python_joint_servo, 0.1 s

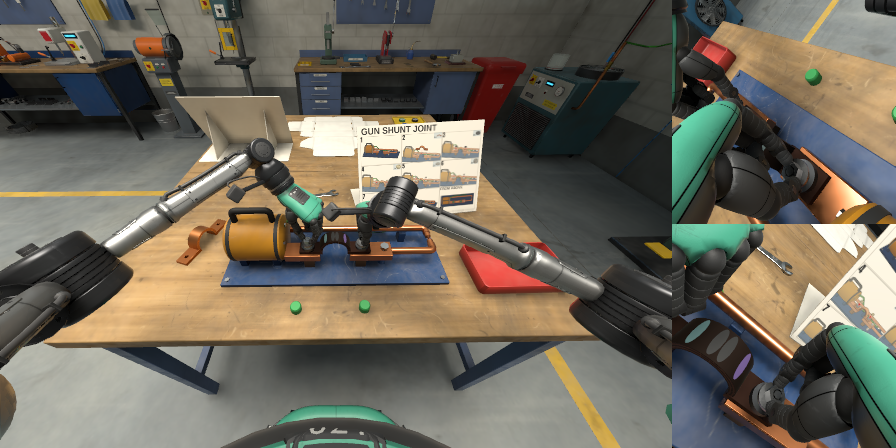R joints 55 38 -64 114 32 -83 59, 479 -69 102, -1 -1 -100, 99 11 -1, 3, tips 15 34 124, 18 60 126, 6 44 68, -10 40 60, -21 40 55. L joints 63 30 -59 78 97 -88 -72, 477 73 103, 0 1 -100, 39 92 1, 3, tips 14 -34 124, 16 -61 124, 6 -44 72, -10 -40 63, -21 -39 57. Torso joints 333. Base. Head 0 42. Camera 103 0 521, 71 0 -70, 0 -100 0
right.servo_j([0.956, 0.664, -1.116, 1.995, 0.558, -1.450, 1.023])
right.gripper.move(0.003)
right.move_thumb(0.015, 0.034, 0.124)
right.move_index(0.018, 0.060, 0.126)
right.move_middle(0.006, 0.044, 0.068)
right.move_ring(-0.010, 0.040, 0.060)
right.move_little(-0.021, 0.040, 0.055)
left.servo_j([1.102, 0.528, -1.033, 1.361, 1.695, -1.528, -1.263])
left.gripper.move(0.003)
left.move_thumb(0.014, -0.034, 0.124)
left.move_index(0.016, -0.061, 0.124)
left.move_middle(0.006, -0.044, 0.072)
left.move_ring(-0.010, -0.040, 0.063)
left.move_little(-0.021, -0.039, 0.057)
torso.move(0.333)
base.move(0.000, 0.000, 0.000)
head.move(0.001, 0.734)

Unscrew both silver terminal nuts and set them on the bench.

right.servo_j([0.978, 0.773, -1.099, 1.942, 0.897, -1.137, 0.445])
right.gripper.move(0.000)
right.move_thumb(0.017, 0.053, 0.118)
right.move_index(0.019, 0.041, 0.118)
right.move_middle(0.006, 0.044, 0.066)
right.move_ring(-0.010, 0.041, 0.057)
right.move_little(-0.021, 0.040, 0.053)
left.servo_j([0.998, 0.687, -0.998, 1.632, 1.532, -1.241, -0.729])
left.gripper.move(0.000)
left.move_thumb(0.017, -0.051, 0.118)
left.move_index(0.018, -0.047, 0.120)
left.move_middle(0.006, -0.044, 0.069)
left.move_ring(-0.010, -0.040, 0.061)
left.move_little(-0.020, -0.039, 0.055)
